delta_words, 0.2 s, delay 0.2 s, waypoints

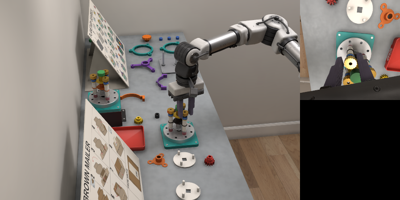R 101 813 1149, 0 100 -1, -91 0 -41, 29. Base. Camera 1740, -1 55 83, 100 3 0

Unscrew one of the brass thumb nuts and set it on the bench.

R left 2 near 1 cw 35 close 14 B500500500
